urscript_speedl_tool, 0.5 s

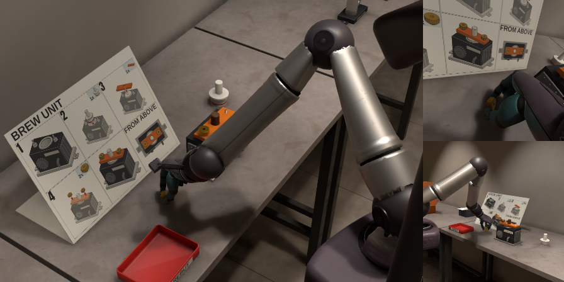R -117 1134 1094, -28 96 -8, -30 -1 96, 9, tips 15 30 124, 15 65 125, 7 44 64, -10 41 57, -21 41 52. Base. Camera 1167, 0 66 75, 100 0 0

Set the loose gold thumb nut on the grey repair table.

speedl(in_tool([0.008, -0.002, 0.008, 0.00, -1.33, -0.01]), a=5)
rq_move(255)
set_thumb([0.000, 0.000, 0.000])
set_index([0.000, 0.000, 0.000])
set_middle([0.000, 0.000, 0.000])
set_ring([-0.002, 0.003, -0.003])
set_little([-0.001, 0.003, -0.003])
set_base([0.000, 0.000, 0.000])
